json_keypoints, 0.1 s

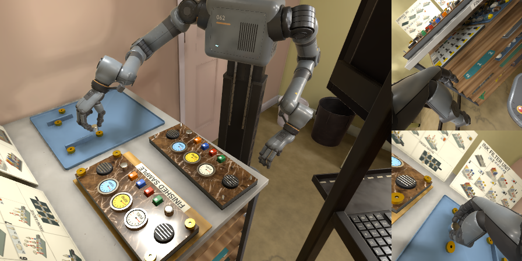R 595 -367 967, 0 0 -100, 91 -41 0, 17, tips 17 29 123, 25 64 124, 6 62 124, -14 43 57. L 252 251 783, 0 0 -100, -87 50 0, 80, tips 17 2 123, 28 -94 124, 6 -95 125, -17 -96 121. Base. Camera 1131 313 1533, -72 -35 -60, -44 90 1
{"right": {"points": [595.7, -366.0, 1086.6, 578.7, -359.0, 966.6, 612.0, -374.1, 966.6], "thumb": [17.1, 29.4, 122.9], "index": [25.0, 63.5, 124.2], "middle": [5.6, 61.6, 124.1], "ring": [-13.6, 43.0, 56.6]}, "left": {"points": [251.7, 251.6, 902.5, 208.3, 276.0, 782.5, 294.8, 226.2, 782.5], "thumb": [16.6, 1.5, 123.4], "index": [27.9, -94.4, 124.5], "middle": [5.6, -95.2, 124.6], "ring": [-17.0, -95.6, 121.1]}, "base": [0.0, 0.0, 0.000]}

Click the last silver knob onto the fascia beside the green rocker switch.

{"right": {"points": [586.9, -304.5, 1086.4, 576.2, -300.2, 966.5, 595.9, -309.1, 966.3], "thumb": [19.6, 53.7, 113.9], "index": [24.0, 51.3, 120.1], "middle": [5.6, 49.3, 118.8], "ring": [-13.5, 43.0, 56.6]}, "left": {"points": [251.9, 251.6, 902.6, 208.3, 276.0, 782.5, 295.2, 226.0, 782.7], "thumb": [16.2, 1.4, 123.5], "middle": [5.6, -94.5, 124.6], "ring": [-16.5, -95.5, 121.1]}}
